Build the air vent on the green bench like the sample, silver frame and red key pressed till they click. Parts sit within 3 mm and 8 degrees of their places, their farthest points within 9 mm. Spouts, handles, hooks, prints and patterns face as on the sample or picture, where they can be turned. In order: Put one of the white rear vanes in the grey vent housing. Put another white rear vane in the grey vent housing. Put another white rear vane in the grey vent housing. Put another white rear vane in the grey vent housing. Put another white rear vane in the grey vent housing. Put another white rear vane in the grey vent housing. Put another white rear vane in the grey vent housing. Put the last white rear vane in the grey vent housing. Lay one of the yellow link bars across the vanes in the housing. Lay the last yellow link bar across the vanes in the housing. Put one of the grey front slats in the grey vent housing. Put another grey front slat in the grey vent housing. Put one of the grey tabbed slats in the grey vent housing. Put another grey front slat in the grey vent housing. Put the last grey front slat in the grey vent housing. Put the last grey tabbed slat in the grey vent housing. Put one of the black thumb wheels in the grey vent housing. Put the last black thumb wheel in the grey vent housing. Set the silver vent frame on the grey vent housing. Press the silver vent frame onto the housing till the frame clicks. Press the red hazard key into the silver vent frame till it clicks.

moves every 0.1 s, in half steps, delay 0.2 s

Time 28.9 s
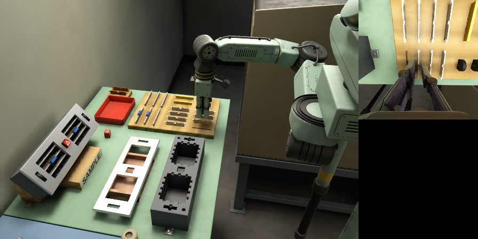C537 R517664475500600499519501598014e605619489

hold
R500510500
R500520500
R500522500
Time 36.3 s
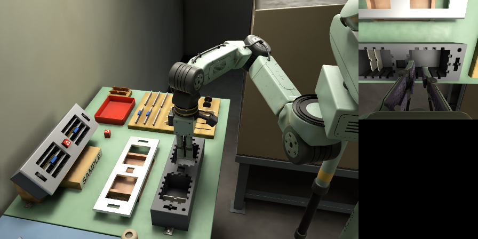C537 R503655421499600500519501598014e562611488

R529500613e609496509
R528500611e600494500
R529500613e588504497
R529500613e581500492
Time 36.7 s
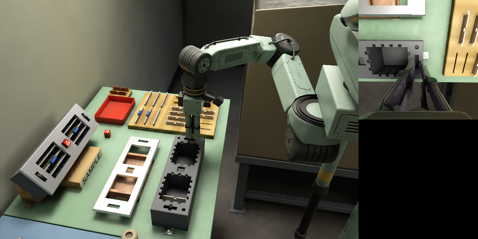C537 R509655445499600499519501598014e586611490

R527502609e572490487
R527504609e561498488
R526514603e547520495
R522532591e535530499
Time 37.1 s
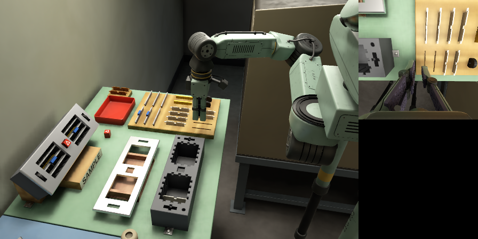C537 R516656471499600499519501598014e602611488

R516540564e522528500
R507540532e512520501
R501528511e505514502
hold
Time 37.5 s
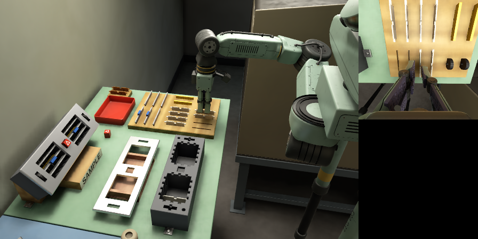C537 R518664483500600499519501598014e608617488

R500502500
hold
hold
R499510498
R499518498
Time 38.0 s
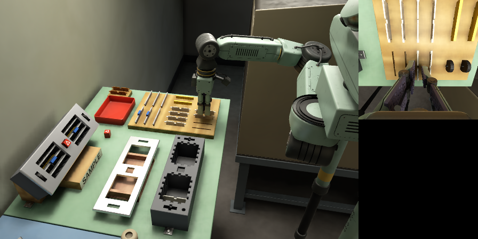C537 R518664483499600500519500598014e608618488

R499522498
R500518500
R500512500
R500506500
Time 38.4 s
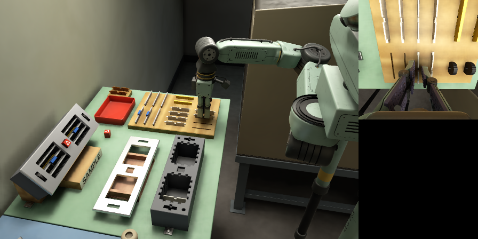C537 R518669483499600500519500598014e608620488

hold
hold
R500500500499500498486
hold
R500500500500500500500
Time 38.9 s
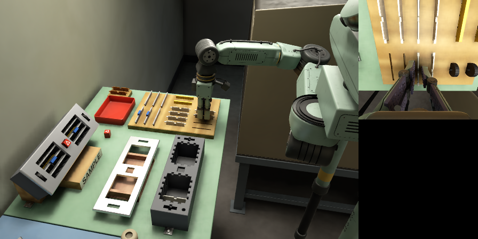C537 R518669483500600500519500598014e608621489

hold
hold
hold
hold
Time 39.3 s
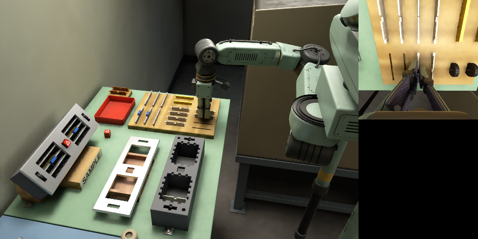C537 R518669483500600500519500598003e608621489

hold
R500494500
R500482500
R498460496
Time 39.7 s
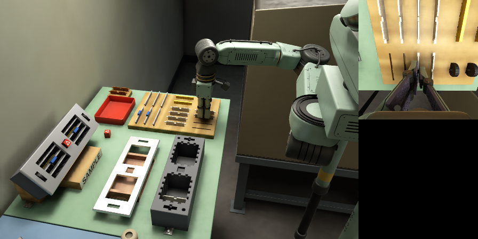C537 R518669483500600500519500598002e608620489

R496436487e491464495
R491430464e484454494
R484440436e473454495
R477458411e462462499
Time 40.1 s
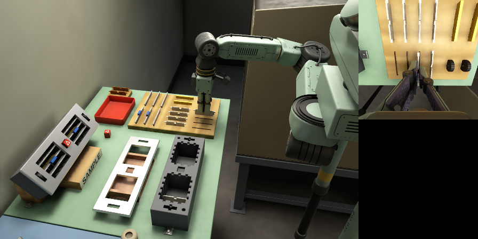C537 R518659481500600500519500598002e606614488

R473478400499500503500e458472501
R472492393500500504500e456476501
R473500391500500504500e449476500
R472502393e441472498
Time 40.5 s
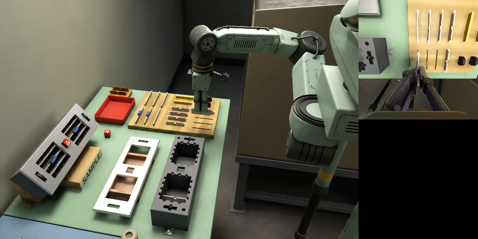C537 R512651459498600501519499598002e597607488

R471500392497500504500e435470494
R471500392498500505500e421488498
R472500393e409502500
R472502393500500504500e403496492
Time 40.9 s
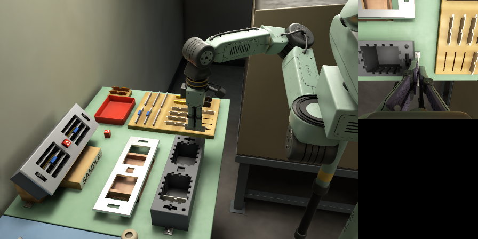C537 R507651439496600501519500598002e583601487

R471502392e390502485
R472500389500498504500e386502476
R471500390498498505500e380514469
R474500397e393500459
